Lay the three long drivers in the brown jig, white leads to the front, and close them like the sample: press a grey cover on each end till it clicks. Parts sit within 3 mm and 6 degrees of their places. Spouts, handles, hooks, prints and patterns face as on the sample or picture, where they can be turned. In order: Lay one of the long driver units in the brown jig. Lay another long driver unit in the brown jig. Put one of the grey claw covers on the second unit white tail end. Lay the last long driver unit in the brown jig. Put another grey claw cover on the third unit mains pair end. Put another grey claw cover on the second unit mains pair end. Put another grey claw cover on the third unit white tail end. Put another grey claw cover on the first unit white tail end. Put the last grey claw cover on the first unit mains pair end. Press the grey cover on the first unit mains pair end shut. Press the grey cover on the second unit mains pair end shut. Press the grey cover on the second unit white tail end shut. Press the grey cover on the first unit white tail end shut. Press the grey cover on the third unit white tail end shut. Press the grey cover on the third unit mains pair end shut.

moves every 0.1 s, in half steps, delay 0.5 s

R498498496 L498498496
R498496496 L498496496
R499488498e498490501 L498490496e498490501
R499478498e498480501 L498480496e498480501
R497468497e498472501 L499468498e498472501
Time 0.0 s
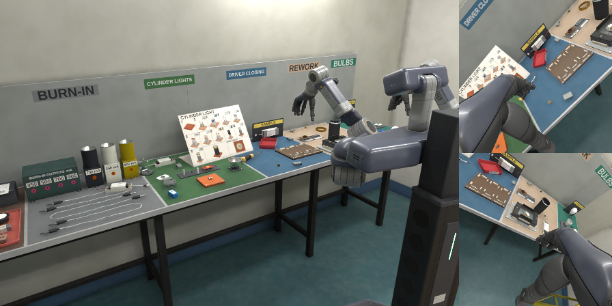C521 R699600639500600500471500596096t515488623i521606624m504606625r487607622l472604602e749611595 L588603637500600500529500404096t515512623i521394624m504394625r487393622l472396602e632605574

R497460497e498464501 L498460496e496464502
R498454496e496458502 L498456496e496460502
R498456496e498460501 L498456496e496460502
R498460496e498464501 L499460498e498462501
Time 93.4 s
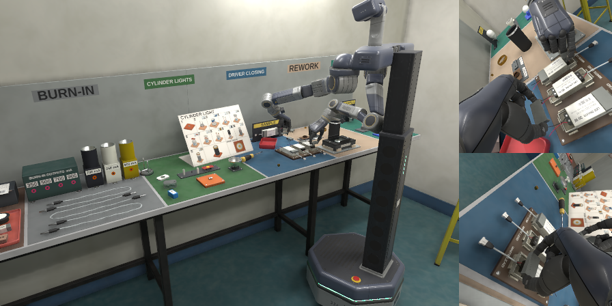C521 R621665720488597522412500452024t516519624i516572625m507545563r490543556l478542551e681620657 L577652729500600501413501450024t515481624i515427625m507455563r490457556l478458551e619580694

R500500500
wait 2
R502498499
hold
Lt502483497
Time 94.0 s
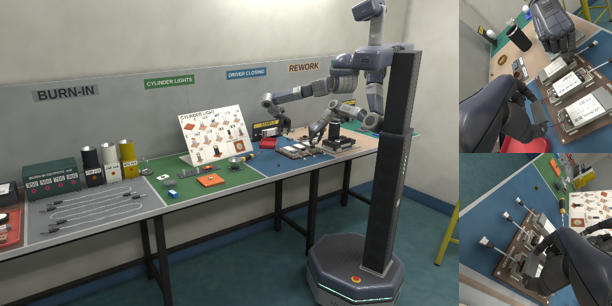C521 R621665720488597522412500452024t516519624i516572625m507545563r490543556l478542551e681620657 L577652729500600501413501450024t514481624i515427625m507455563r490457556l478458551e619580694

R502504495500498500500
R501510491500496500500
R501514493e493498499
R501514497e486494497
R500512500e489496500
R500510500e494500502
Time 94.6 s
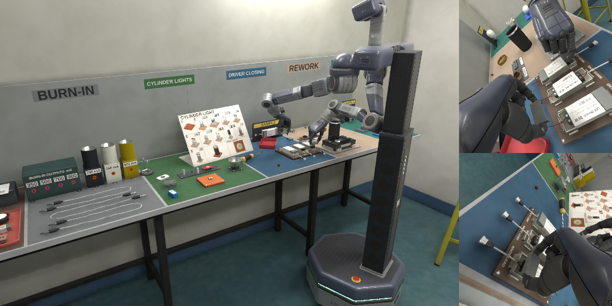C521 R621666720488597521412500452024t516519624i516572625m507545563r490543556l478542551e681620657 L577652729500600501413501450024t514481624i515427625m507455563r490457556l478458551e619580694

R502510499
R501508497
hold
R502500499
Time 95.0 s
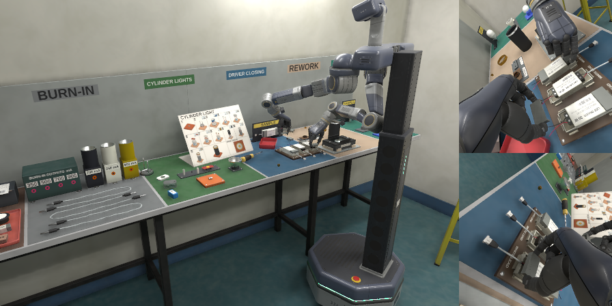C521 R621669719488597521413500451024t516519624i516572625m507545563r490543556l478542551e679619656 L577652729500600501413501450024t514481624i515427625m507455563r490457556l478458551e619580694

hold
hold
Rt501509499i501491499 L501508487502500499500
Rt500499500i500499500 L498520475503502497500
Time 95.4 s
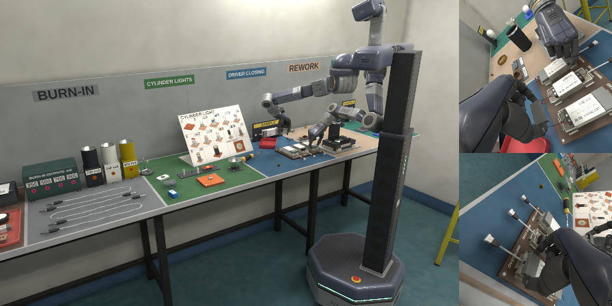C521 R620671719488597521413500451024t516519624i516572625m507545563r490543556l478542551e679620656 L577652729500600501413501450024t514481624i515427625m507455563r490457556l478458551e619580694

Rt500498500i500501500 L498540470503504497500
Rt500497500i500502500 L498556475503502497500
Rt500497500i500503500 L500554485
R500496500t500496500i500505500m500499503r500499502l500499502 L501538493
R502480499t500498500m500499506r501496503l500499504 L501518497
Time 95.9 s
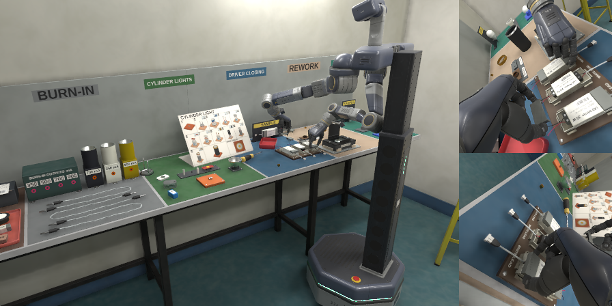C521 R621670719488597521413500451025t516519624i516573626m507545563r490543556l478542551e679620656 L577654726501600502413502450024t514481624i515427625m507455563r490457556l478458551e619581693

R502460499r500499505l500499503 Lt503482497
R501442502498504501500m500500506r500499503l501499505e490502507
R501434508497508499500m500500506r500500506e488506512
R500456506r500499505l501499504e513520525
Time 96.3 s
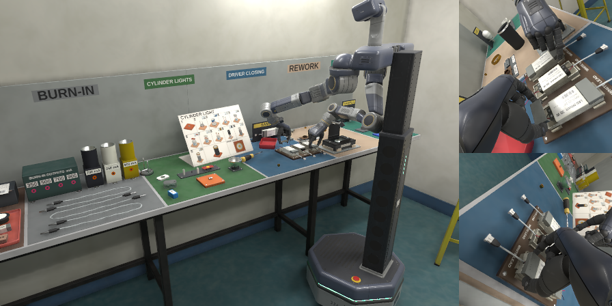C521 R620670720488597521413500451031t516515624i516577626m507545563r490543556l478541551e679620656 L576665723503600503413504451024t514481624i515427625m507455563r490457556l478458551e616588691

R501484502m500500503r500499505e540530533
Rr500500502e550530535
Rr500500501l500500501e550526535 Lt500483496
Re546524537
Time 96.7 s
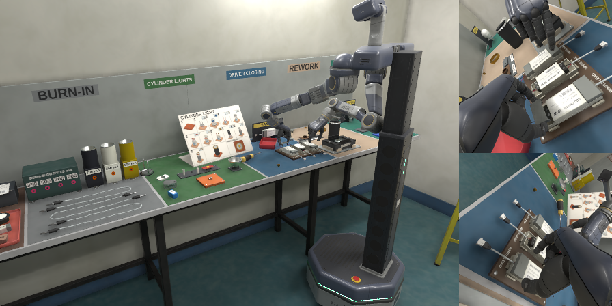C521 R620659720489597521412500453032t515514624i516580626m507544571r490541561l478540557e678620657 L576666723503600503413504451024t516481625i515427625m507455563r490457556l478458551e616588691

Re542522539
Re537518536
Re534514534
Re531512532
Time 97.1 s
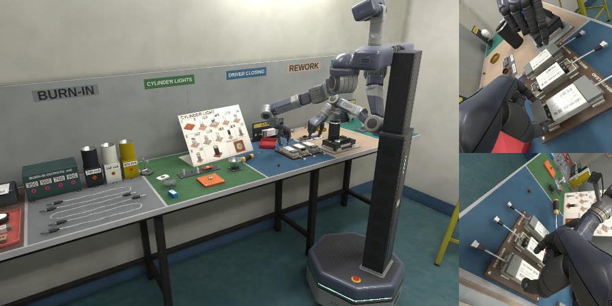C521 R620657721489597521411500454032t515514624i516580626m507544574r490540566l479539559e688626664 L576666723503600503413504451024t516481625i515427625m507455563r490457556l478458551e616588691

Re528510531
Re524510531
R501498502500502500500t499497500i499502500e521508530
R500490526497522499500i499503500e510510533
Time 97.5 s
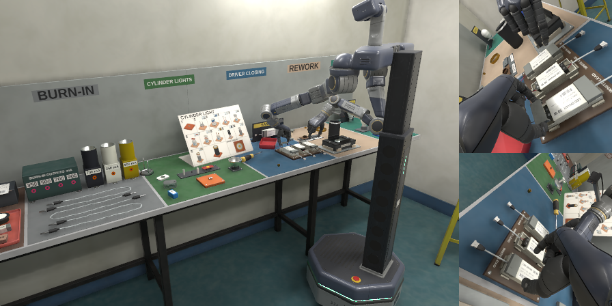C521 R620657721489597520411500454032t515514624i516580626m507544574r490540566l478539560e696630672 L576666723503600503413504451024t515481624i515427625m507455563r490457556l478458551e616588691

R497480555492546497500
R498482572488558498500t500498500
R498490577488560498500
R498496577488562498500
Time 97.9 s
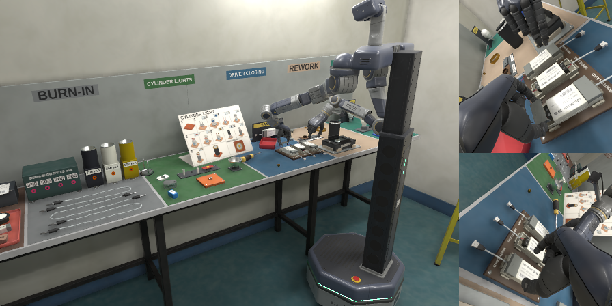C521 R620657721489597520411500454033t515514624i515580626m507544574r490540566l478539560e702632678 L576666723503600503413504451024t515481624i515427625m507455563r490457556l478458551e616588691

R498496577489562500500
R500496576490562502500
R500496576489562505500
R500496576490562507500
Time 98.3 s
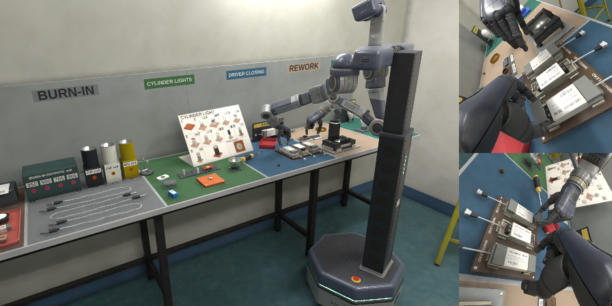C521 R620654735498599515400499492037t515511624i515582626m507544574r490540566l478539560e699634686 L576666723503600503413504451024t515481624i515427625m507455563r490457556l478458551e616588691

R501496575490562507500
R501496575492560508500
R501496575492560508500
R501496574493562509500
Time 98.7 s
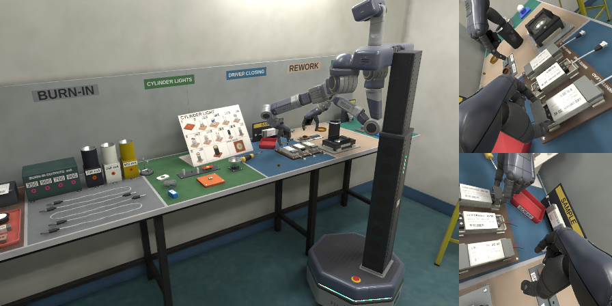C521 R620654753502600506408500538037t515511624i515582626m507544574r490540566l478539560e696636696 L576666723503600503413504451024t515481624i515427625m507455563r490457556l478458551e616588691

R501496574494562511500
R501496574496562510500
R501496574497562512500
R501496574498562512500
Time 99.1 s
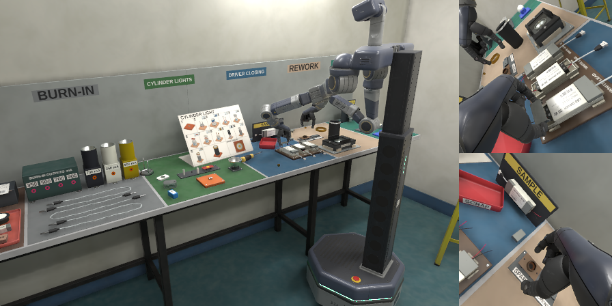C521 R620653770498600498434500576037t515511624i515582626m507544574r490540566l478539560e693636707 L576666723503600503413504451024t515481624i515427625m507455563r490457556l478458551e616588691

R500496572498562512500
R502496571501560513500e472480553
R501496569503560512500
R500496556504550509500
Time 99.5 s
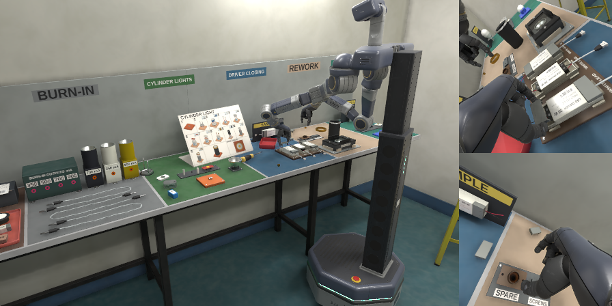C521 R619653786488599497476500597037t515511624i515582626m507544574r490540566l478539560e688634718 L576666723503600503413504451024t515481624i515427625m507455563r490457556l478458551e616588691

R500496541503538507500
R500498522502522506500
hold
hold
